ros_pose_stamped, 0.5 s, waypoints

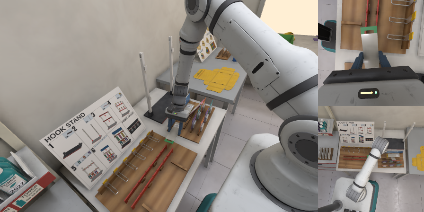R 480 -82 806, -12 38 -92, 96 29 0, 44. Base. Camera 155 319 1415, 56 -53 -64, -73 -68 -8
pose: {position: {x: 0.4804, y: -0.0817, z: 0.8057}, orientation: {x: -0.582, y: -0.788, z: -0.118, w: 0.163}}
gripper: {position: 0.0444}
base: {forward: 0.0000, left: 0.0000, turn_left: 0.000}

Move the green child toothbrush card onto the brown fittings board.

pose: {position: {x: 0.4266, y: -0.0466, z: 0.8013}, orientation: {x: -0.442, y: -0.881, z: -0.077, w: 0.148}}
gripper: {position: 0.0426}
base: {forward: 0.0002, left: 0.0000, turn_left: 0.000}
